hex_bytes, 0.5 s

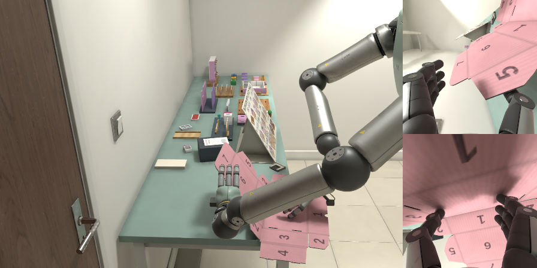R 282 787 1150, -65 74 17, -37 -12 -92, 99, tips 0 -59 145, 23 58 147, 0 57 147, -23 58 147. L 61 642 1058, 11 6 99, -1 100 -6, 99, tips 0 59 144, 23 -57 147, 0 -57 147, -23 -57 147. Base. Camera 814, -2 40 92, 100 5 0

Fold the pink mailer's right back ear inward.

5B771566568CA629510F48007667FE80087680680087A80180087B8019717AC4596377FF7E8373800800800800800800800800800800800800800800800
